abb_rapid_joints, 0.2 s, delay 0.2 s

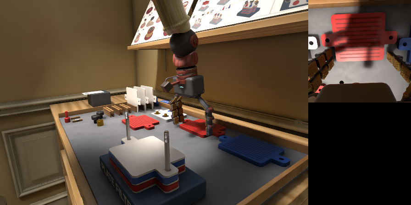R joints -16 51 40 58 -3 23 9, 693 182 21, 13 2 -99, 15 -99 0, 132. Torso joints 426. Camera 350 -313 252, 38 90 -23, 92 -39 -4
MoveAbsJ [-15.7,50.7,40.2,58.3,-2.5,22.8,9.0], vmax, fine, tool0;
g_MoveTo 131.9;
Set_torso [426.3];

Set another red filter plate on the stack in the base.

MoveAbsJ [-15.6,50.8,40.1,58.2,-2.5,22.9,8.9], vmax, fine, tool0;
g_MoveTo 110.0;
